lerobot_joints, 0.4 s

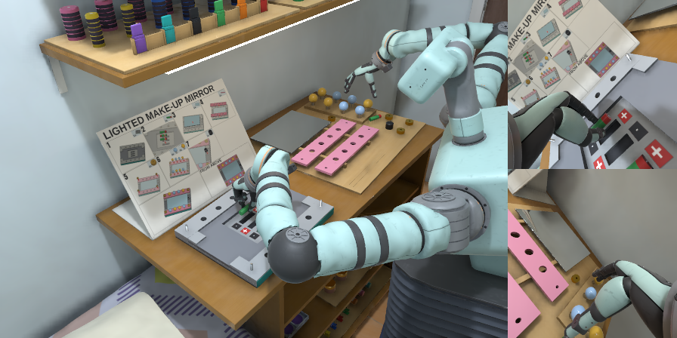R joints 77 131 -54 124 116 -57 47, 468 -425 135, 0 0 -100, 100 -8 0, 81, tips 13 -10 103, 18 89 104, 3 90 105. L joints 97 75 -69 116 87 -77 79, 592 181 47, 0 0 -100, -98 22 0, 3, tips 13 -28 104, 13 -50 106, 5 -38 53. Torso joints 95. Base. Camera 147 934 754, 40 -73 -56, -89 -45 -5
{"right_j1.pos": 76.9, "right_j2.pos": 130.8, "right_j3.pos": -54.2, "right_j4.pos": 124.1, "right_j5.pos": 115.6, "right_j6.pos": -57.4, "right_j7.pos": 46.8, "right_grip.pos": 100, "right_thumb_x.pos": 12.6, "right_thumb_y.pos": -10.3, "right_thumb_z.pos": 103.3, "right_index_x.pos": 17.8, "right_index_y.pos": 89.0, "right_index_z.pos": 104.3, "right_middle_x.pos": 3.4, "right_middle_y.pos": 89.6, "right_middle_z.pos": 105.3, "left_j1.pos": 96.5, "left_j2.pos": 75.4, "left_j3.pos": -68.6, "left_j4.pos": 115.9, "left_j5.pos": 87.0, "left_j6.pos": -77.3, "left_j7.pos": 79.4, "left_grip.pos": 4, "left_thumb_x.pos": 13.2, "left_thumb_y.pos": -27.7, "left_thumb_z.pos": 104.3, "left_index_x.pos": 13.4, "left_index_y.pos": -49.6, "left_index_z.pos": 105.6, "left_middle_x.pos": 5.5, "left_middle_y.pos": -37.8, "left_middle_z.pos": 52.9, "t1.pos": 95.1, "forward.pos": 0.0, "left.pos": 0.0, "turn_left.pos": 0.0}

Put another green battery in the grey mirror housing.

{"right_j1.pos": 76.9, "right_j2.pos": 130.8, "right_j3.pos": -54.2, "right_j4.pos": 124.1, "right_j5.pos": 115.6, "right_j6.pos": -57.4, "right_j7.pos": 46.8, "right_grip.pos": 100, "right_thumb_x.pos": 12.6, "right_thumb_y.pos": -10.3, "right_thumb_z.pos": 103.3, "right_index_x.pos": 17.8, "right_index_y.pos": 89.0, "right_index_z.pos": 104.3, "right_middle_x.pos": 3.4, "right_middle_y.pos": 89.6, "right_middle_z.pos": 105.3, "left_j1.pos": 96.1, "left_j2.pos": 75.2, "left_j3.pos": -68.7, "left_j4.pos": 115.9, "left_j5.pos": 86.4, "left_j6.pos": -76.9, "left_j7.pos": 79.3, "left_grip.pos": 0, "left_thumb_x.pos": 14.5, "left_thumb_y.pos": -35.5, "left_thumb_z.pos": 102.3, "left_index_x.pos": 14.4, "left_index_y.pos": -42.1, "left_index_z.pos": 103.4, "left_middle_x.pos": 5.5, "left_middle_y.pos": -37.3, "left_middle_z.pos": 53.5, "t1.pos": 95.1, "forward.pos": 0.0, "left.pos": 0.0, "turn_left.pos": 0.0}
